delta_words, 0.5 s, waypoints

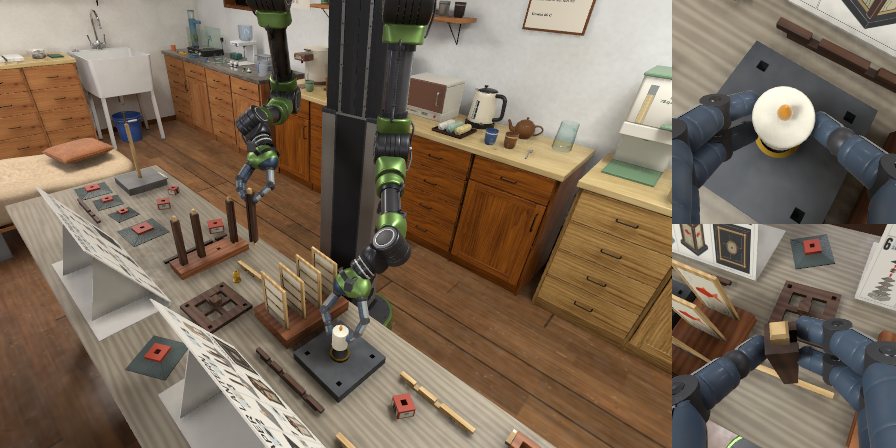R -216 515 935, -23 66 -71, -95 0 30, 15, tips 0 -17 145, 12 15 146, -12 15 146. L 37 699 622, -21 75 -62, -94 1 33, 32, tips 0 25 145, 12 -24 146, -12 -24 147. Base. Camera 795, 2 54 84, 100 -4 0

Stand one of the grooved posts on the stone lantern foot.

R left 1 ccw 1 close 15t500509497i500493498m500493498 L right 2 down 18 tipaway 1 close 14t500494498i500505499m500505499 B500500500
